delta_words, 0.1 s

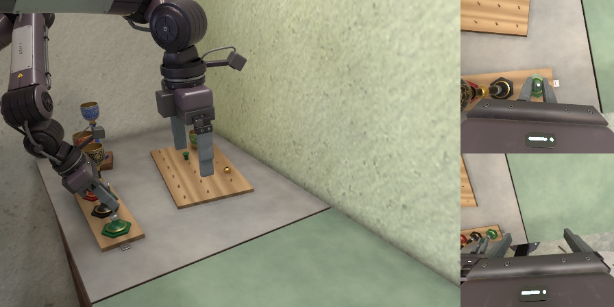R -81 295 651, 0 100 0, 43 0 -90, 110. L -302 496 859, 48 86 17, 33 0 -94, 20. Base. Camera 1406, -3 42 91, 100 6 0

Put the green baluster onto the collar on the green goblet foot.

R right 0 L down 13 near 1 tipaway 0 close 6 B500500500
